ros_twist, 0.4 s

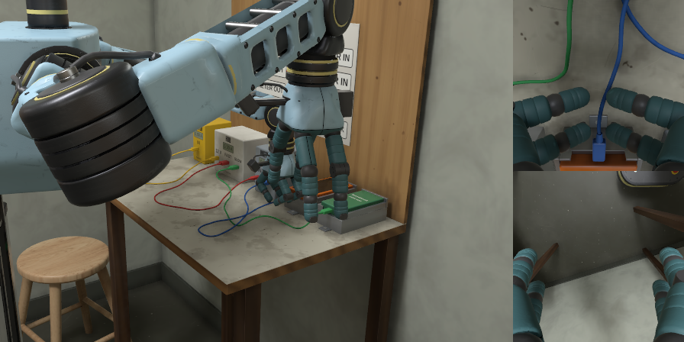R 353 -353 283, 0 0 -100, 0 100 0, 112, tips 19 -66 131, 19 66 131, -19 66 131, -19 -66 131. L 521 197 30, 0 0 -100, -32 95 0, 12, tips 19 14 109, 19 -15 109, -19 -14 109, -19 14 109. Base. Camera 102 -947 520, 29 90 -32, 96 -29 2

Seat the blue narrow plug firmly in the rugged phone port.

right_twist: {linear: {x: 0.000, y: 0.000, z: 0.000}, angular: {x: 0.00, y: 0.00, z: 0.00}}
right_gripper: {position: 0.112}
right_thumb: {thumb_x: 0.000, thumb_y: 0.000, thumb_z: 0.000}
right_index: {index_x: 0.000, index_y: 0.000, index_z: 0.000}
right_middle: {middle_x: 0.000, middle_y: 0.000, middle_z: 0.000}
right_ring: {ring_x: 0.000, ring_y: 0.000, ring_z: 0.000}
left_twist: {linear: {x: 0.003, y: 0.004, z: -0.001}, angular: {x: 0.00, y: 0.00, z: 0.00}}
left_gripper: {position: 0.004}
left_thumb: {thumb_x: 0.000, thumb_y: -0.003, thumb_z: 0.000}
left_index: {index_x: 0.000, index_y: 0.004, index_z: -0.003}
left_middle: {middle_x: 0.000, middle_y: 0.004, middle_z: -0.003}
left_ring: {ring_x: 0.000, ring_y: -0.004, ring_z: -0.003}
cmd_vel: {linear: {x: 0.000, y: 0.000}, angular: {z: 0.000}}
